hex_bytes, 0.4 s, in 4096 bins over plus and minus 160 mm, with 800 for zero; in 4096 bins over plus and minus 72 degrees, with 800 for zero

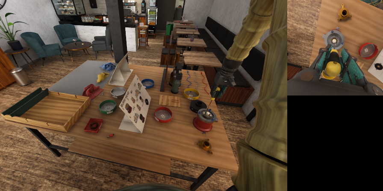R 478 498 612, 0 100 0, -98 0 19, 31. Base. Head -16 40. Camera 818, 0 64 77, 100 0 0

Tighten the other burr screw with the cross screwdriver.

8D480D7BF80C80228AFFF800800800800800
